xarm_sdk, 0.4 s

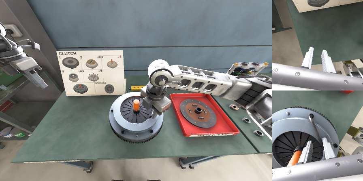R 338 -68 137, -1 0 -100, -81 -58 1, 28. L 420 418 233, 0 0 -100, -34 -94 1, 24. Base. Head 0 45. Camera 121 0 494, 71 0 -71, 0 -100 0
right.set_servo_cartesian([337.7, -68.0, 136.8, 179.5, 0.0, -54.4])
right.set_gripper_position(219)
left.set_servo_cartesian([419.9, 418.0, 233.0, 179.7, 0.2, -20.1])
left.set_gripper_position(183)
base.move(0.0, 0.0, 0.0)
head.move(0.1, 45.0)

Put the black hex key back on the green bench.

right.set_servo_cartesian([359.2, -105.4, 139.8, 180.2, -1.3, -42.7])
right.set_gripper_position(215)
left.set_servo_cartesian([420.0, 418.5, 232.7, 179.7, 0.2, -20.1])
base.move(0.1, 0.1, 0.0)
